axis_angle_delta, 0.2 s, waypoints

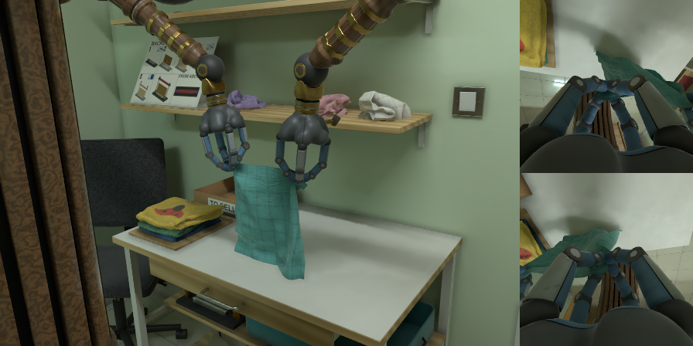R 574 -122 279, 4 16 -99, -87 -49 -11, 3, tips 0 -14 175, 10 -5 172, 2 9 172, -9 1 173. L 575 115 279, 3 -17 -99, 86 -49 11, 2, tips 0 12 176, 9 2 174, 0 -10 174, -11 -1 175. Base. Camera -357 -725 617, 76 59 -28, 61 -79 -4

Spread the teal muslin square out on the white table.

right position: 1.7 0.0 -1.8; rotation: -0.53 -0.79 0.31 3.2; gripper: 0.0; thumb: 0.0 1.5 -1.0; index: -2.1 0.5 -1.4; middle: -0.2 -1.9 -1.4; ring: 2.0 -0.1 -1.4
left position: 1.7 0.0 -1.9; rotation: 0.47 -0.82 -0.32 3.1; gripper: 0.0; thumb: 0.0 -1.7 -1.1; index: -2.4 -0.1 -1.7; middle: 0.0 2.5 -1.8; ring: 2.4 0.1 -1.7
base: 0.0 0.0 0.0
